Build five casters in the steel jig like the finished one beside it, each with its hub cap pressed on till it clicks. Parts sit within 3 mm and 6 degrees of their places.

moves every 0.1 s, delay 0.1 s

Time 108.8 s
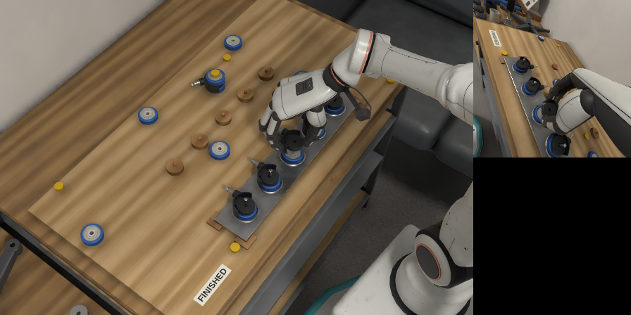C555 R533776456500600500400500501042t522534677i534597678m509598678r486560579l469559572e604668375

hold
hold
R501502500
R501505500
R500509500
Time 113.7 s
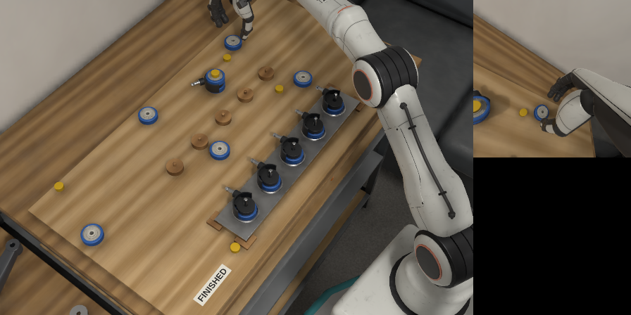C555 R499780556500600500428500570060t522526677i534607678m509607678r486557594l470555585e571709443

R500520499t499504500i500496500m500496500
R501519498t499505500i500495500m500495500
R501514499t500505500i500495500m500495500
R501509499t500505500i500495500m500495500
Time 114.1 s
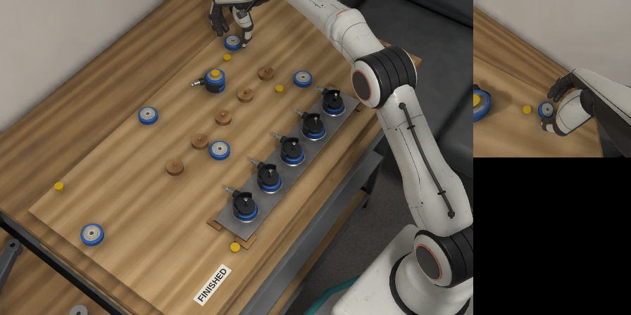C555 R499789555500600500428500570051t521530677i534602678m509602678r486557594l470555585e571710444

R500505499t500505500i500495500m500495500
Rt500505500i500495500m500495500
Rt500500499i500495500m500499500
Rt500503499i500499500m500499499
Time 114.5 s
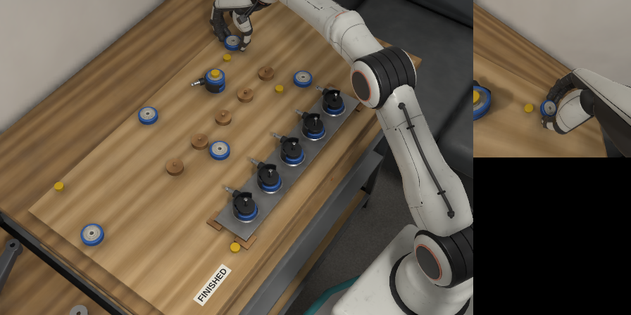C555 R499790555500600500428500570044t521533677i534597678m509598678r486557594l470555585e571710444

Rt501510498i499498499m500496498r500500498l501500498
Rt501516497i499496499m500494498r500500496l501501496
Rt501516497i499494499m500493498r500500496
Ri499493498m500492498r500500496l501501496
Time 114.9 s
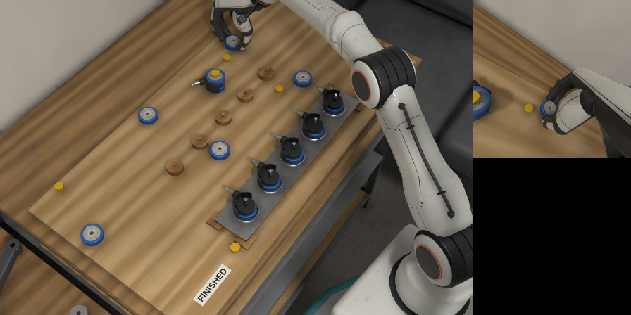C555 R499790555500600500428500570042t521535676i534597678m509598678r486557591l470556582e571710444

Rr500500496l501501497
Rr500500496l500501497
Rr500501496l500500497
Ri499494499r500501496l500501497
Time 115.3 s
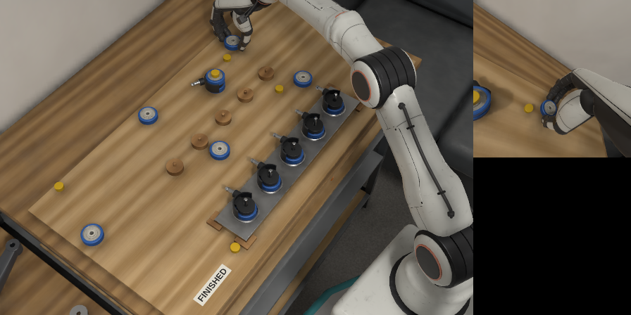C555 R499790555500600500428500570041t521535676i534597678m509598678r486557585l470557577e571710444

hold
Rr499501497l500501497
hold
Rr499502498l500501498
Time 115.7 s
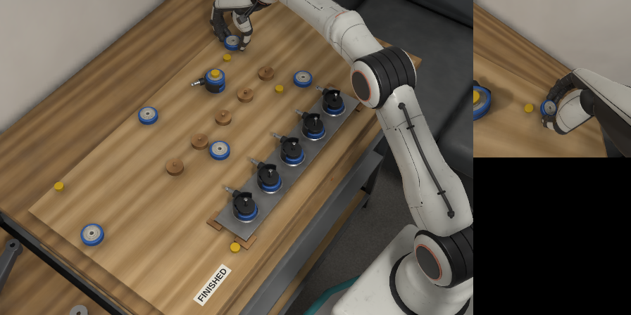C555 R499790555500600500428500570041t521535676i534597678m509598678r486558582l470558574e571710444

R501498498
R501495498
R502490498r500502499
R506482494500499500500
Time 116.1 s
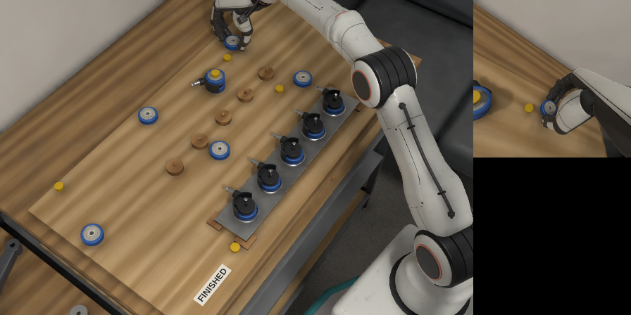C555 R499789555500600500428500570041t521535676i534597678m509598678r486560580l469559573e571709443

R512474490500498500500
R522473481500497500500
R534480470500496500500
R542486464500495500500
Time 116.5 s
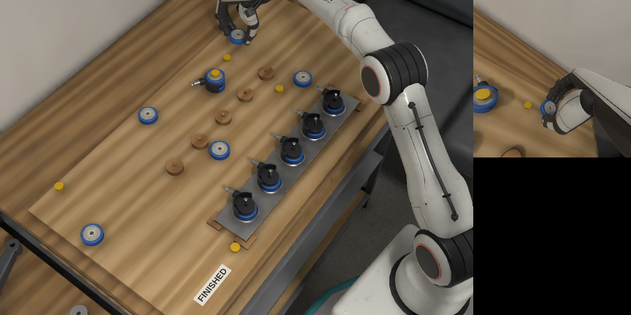C555 R509779547500600501426499567041t521535676i534597678m509598678r486561580l469559572e578696435

R545488461499494500500
R544490462498493499500
R544491462498493499500
R545490461498494499500
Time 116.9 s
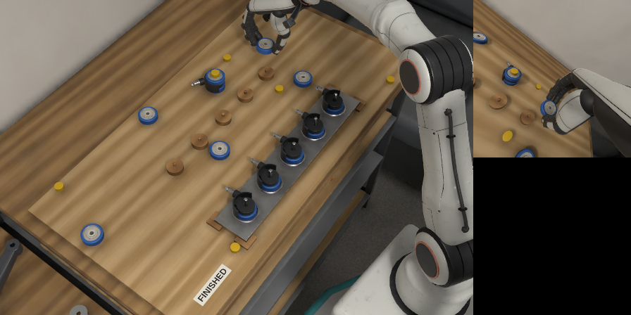C555 R526775533499600501420498560041t521535676i534597678m509598678r486561580l469559572e589681419

R545489461498494499500
R545490461498494499500
R544490462498494499500
R541491465498494499500
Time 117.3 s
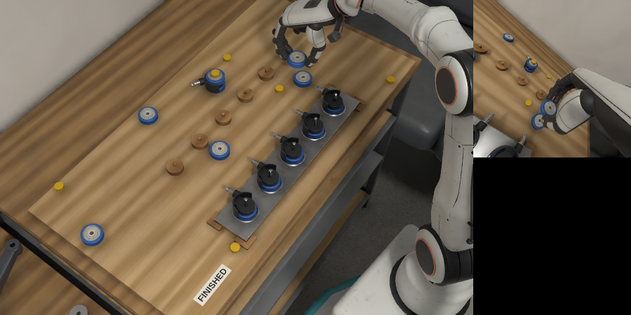C555 R547770514499600502415498552041t521535676i534597678m509598678r486561580l469559572e598673404

R537492468498494499500
R530494474498495499500
R524494480498497499500
R517496486498498499500
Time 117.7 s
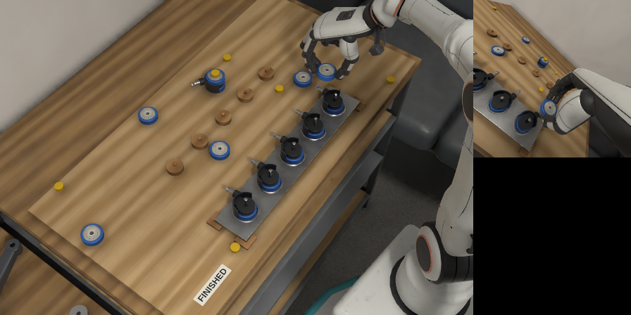C555 R561767502499600502412498547041t521535676i534597678m509598678r486561580l469559572e602670393

R511498491
R505499496499499499500
R502499498499499499500
hold
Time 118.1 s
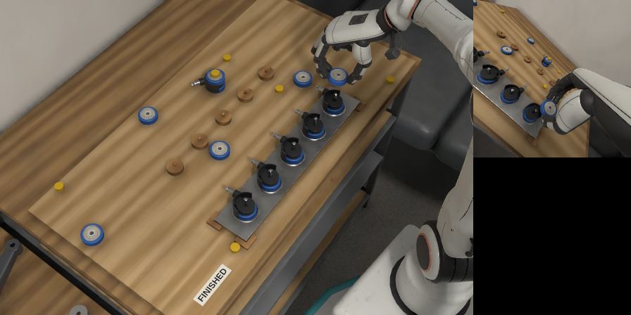C555 R564766500499600501411499545041t521535676i534597678m509598678r486561580l469559572e603669391

hold
hold
hold
hold
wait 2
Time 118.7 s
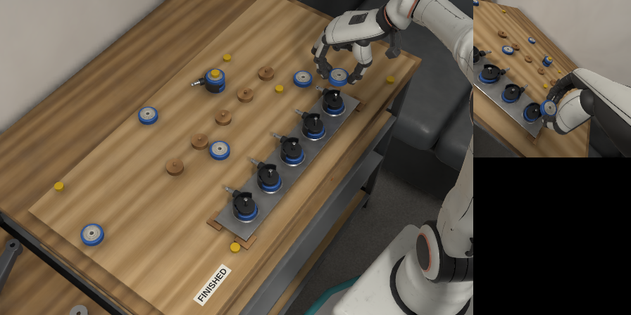C555 R564766500500600500411500545041t521535676i534597678m509598678r486561580l469559572e603670391

R499501497
R499502494
R499504491
R499505490
R499507491
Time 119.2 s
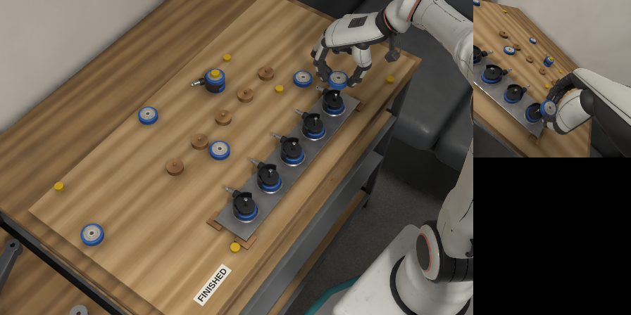C555 R563768496500600500411500545041t521535676i534597678m509598678r486561580l469559572e603669389

R499508492
R499509494
R499510497
R500509499
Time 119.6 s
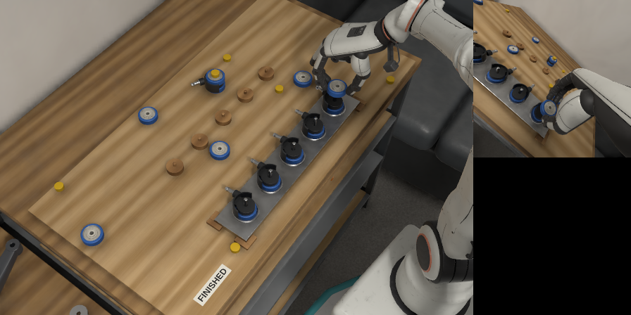C555 R563773494500600500411500545041t521535676i534597678m509598678r486561580l469559572e603669388

R500507499
R501504499
R500502500
R500500500
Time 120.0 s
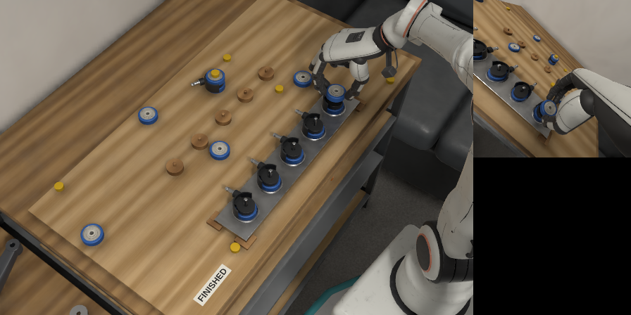C555 R563775494500600500411500545041t521535676i534597678m509598678r486561580l469559572e603669389

hold
hold
R500502499
R500504499
R500506500
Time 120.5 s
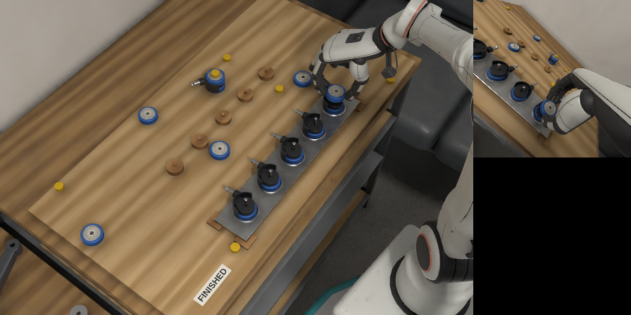C555 R563776494500600500411500545041t521535676i534597678m509598678r486561580l469559572e602669390

R501506500t500511498i500495499m499494498
R501505499t500504500i500498500m500498500
R500502499t500499500i500501500m500501500
Rt500499500i500502500
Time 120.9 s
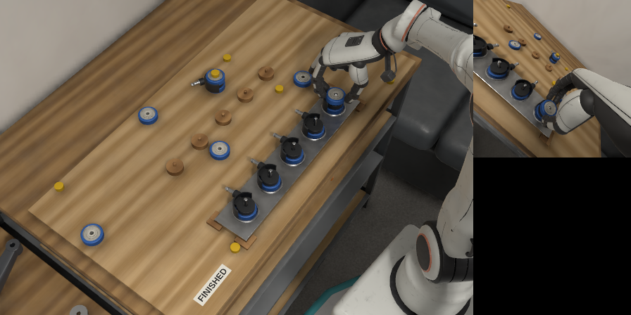C555 R563778494500600500411500545043t521533677i534597678m509599678r486561580l469559572e602669391

Rt500499500i500502500m500502500
Rt500498500i500503500m500503500
Rt500495500i500506500m500506500r500499502l500499502
R500500500t500494500i500507500m500506500r500500505l500499504
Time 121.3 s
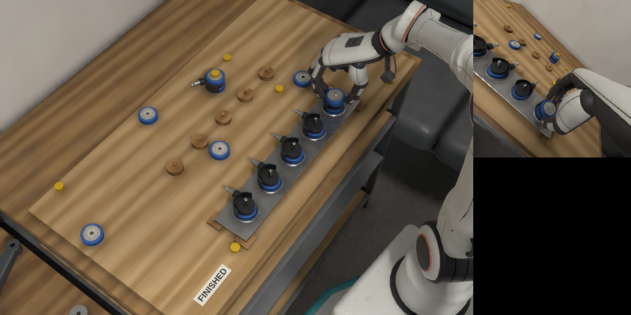C555 R563778494500600500411500545050t521530677i534602678m509603678r486561580l469559573e602669391

Rr500497508l500498504
R500500500r500499504l502496505
R500500500r500496506l501498505
Rr500497505
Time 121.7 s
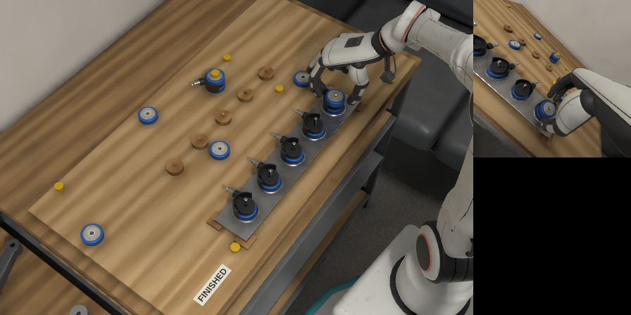C555 R563779494500600500411500545059t521526677i534607678m509607678r486559587l470555579e602669391

Rr500498504l500500503
Rr500500502l501500503
Rr500501502
R500497500l501500502
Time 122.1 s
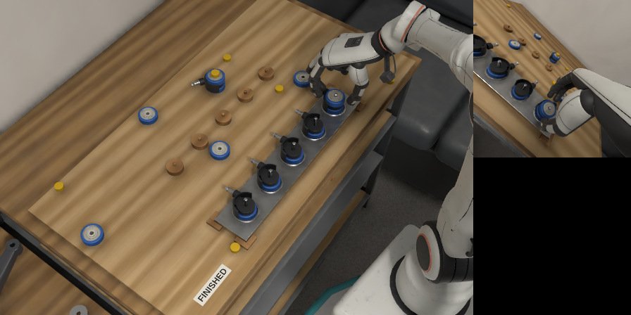C555 R563779494500600500411500545059t521526677i534607678m509607678r486556593l470555583e602669391

R500493500l500500501
R497488505500499500500
R492484513500497500500
R485487523500494500500
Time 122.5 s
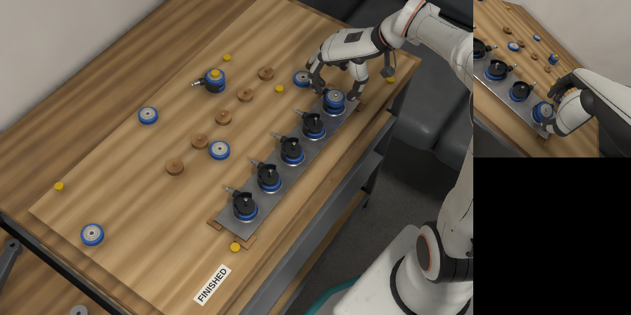C555 R560773498500600500409500542059t521526677i534607678m509607678r486557594l470555584e602670392

R478496533500492500500
R474505537500491500500
R476511535500492500500
R481511529501493501500
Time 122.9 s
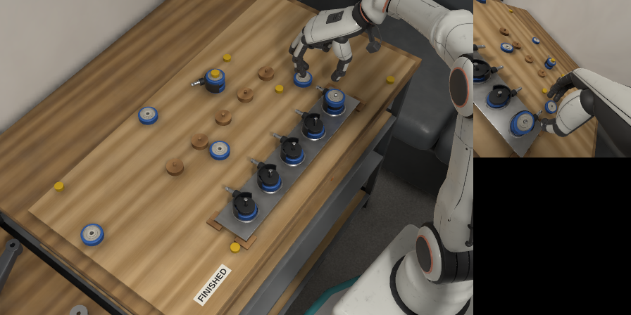C555 R550776514501600499405501530059t521526677i534607678m509607678r486557594l470555584e598676411

R486509523501495501500
R490506515501497501500
R493504509501498501500
R496501504
